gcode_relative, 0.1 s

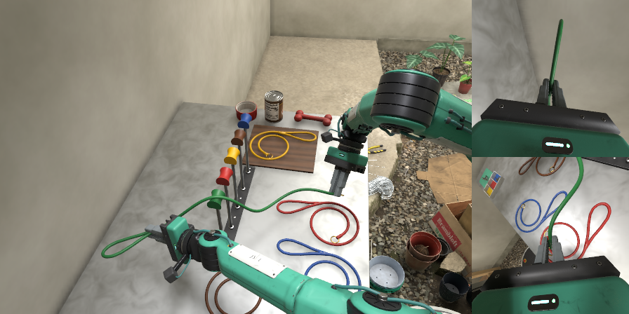R 447 -289 127, 29 60 -75, 62 -71 -33, 8. L 939 -112 171, 87 -41 -27, 16 -28 95, 8. Camera 633 416 942, 9 -72 -69, -100 -6 -7

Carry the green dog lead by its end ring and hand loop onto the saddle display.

T1 G91 G1 X14.3 Y1.1 Z-10.2 A-0.2 B1.5 C-0.3 S0.5
T2 G91 G1 X0.4 Y-2.1 Z-12.6 A-0.2 B1.3 C0.6 S1.0
